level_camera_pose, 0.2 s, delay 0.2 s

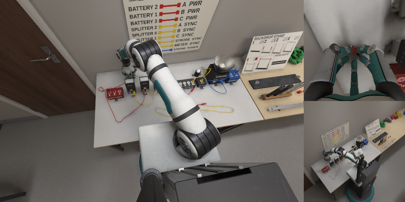R -176 854 658, 5 100 4, -80 6 -59, 30, tips 0 -23 146, 23 -7 147, 13 18 147, -14 18 146, -22 -7 146. Base. Camera 1659, 0 90 44, 100 0 0
R456713415505600504420506441030t500500500i500500500m500500500r500500500l500500500 B500500500

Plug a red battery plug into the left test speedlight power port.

R457718415505600503420506440030t500499500i500500499
